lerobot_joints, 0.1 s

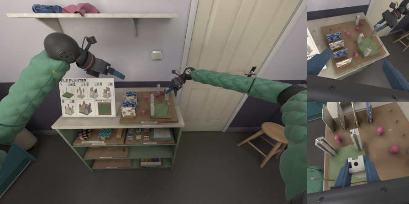R joints 83 58 -89 96 -57 54 -56, 834 -257 178, 13 72 -68, 98 -17 0, 25. L joints 64 39 -38 130 -112 88 30, 676 75 411, 53 -53 -66, -69 -72 2, 110. Torso joints 701. Base. Camera 149 -19 623, 78 -15 -61, -19 -98 0
{"right_j1.pos": 83.3, "right_j2.pos": 58.4, "right_j3.pos": -88.6, "right_j4.pos": 96.4, "right_j5.pos": -56.7, "right_j6.pos": 53.6, "right_j7.pos": -55.9, "right_grip.pos": 23, "left_j1.pos": 63.6, "left_j2.pos": 38.6, "left_j3.pos": -37.5, "left_j4.pos": 129.8, "left_j5.pos": -112.5, "left_j6.pos": 88.3, "left_j7.pos": 30.2, "left_grip.pos": 100, "t1.pos": 700.8, "forward.pos": 0.0, "left.pos": 0.0, "turn_left.pos": 0.0}

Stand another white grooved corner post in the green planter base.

{"right_j1.pos": 80.7, "right_j2.pos": 58.1, "right_j3.pos": -88.7, "right_j4.pos": 95.8, "right_j5.pos": -57.3, "right_j6.pos": 51.9, "right_j7.pos": -57.7, "right_grip.pos": 0, "left_j1.pos": 63.6, "left_j2.pos": 38.6, "left_j3.pos": -37.5, "left_j4.pos": 129.8, "left_j5.pos": -112.4, "left_j6.pos": 88.3, "left_j7.pos": 30.2, "left_grip.pos": 100, "t1.pos": 700.6, "forward.pos": 0.0, "left.pos": 0.0, "turn_left.pos": 0.0}
